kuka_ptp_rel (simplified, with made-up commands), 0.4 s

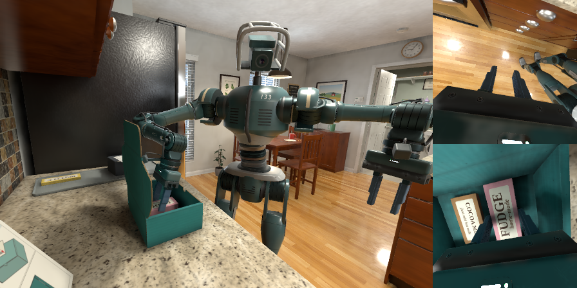R joints 69 45 -86 111 55 -87 98, 458 -199 942, 26 -15 -95, -51 -86 0, 56. L joints 61 90 -61 115 93 -82 -7, 370 403 1049, 9 -12 -99, -54 -84 5, 34. Torso joints 483. Base. Camera 928 211 1266, -90 -40 -19, -41 91 3

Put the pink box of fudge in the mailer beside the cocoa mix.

R: PTP_REL {A1 0.57, A2 -0.08, A3 0.40, A4 0.10, A5 0.94, A6 -0.89, A7 -0.24}
R: GRIP(70.7)
L: PTP_REL {A1 0.00, A2 0.15, A3 0.00, A4 0.10, A5 0.06, A6 0.07, A7 -0.03}
